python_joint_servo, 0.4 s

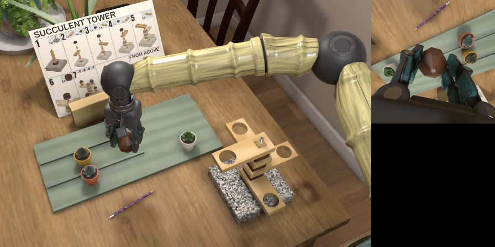R joints 108 16 73 88 107 78 -71, 772 104 204, 2 1 -100, 65 76 3, 49. Torso joints 582. Camera 94 272 1123, 56 -29 -78, -43 -90 2
arm.servo_j([1.878, 0.271, 1.279, 1.538, 1.860, 1.360, -1.239])
arm.gripper.move(0.049)
torso.move(0.582)

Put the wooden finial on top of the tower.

arm.servo_j([1.933, 0.448, 1.284, 1.735, 1.861, 1.391, -1.377])
arm.gripper.move(0.039)
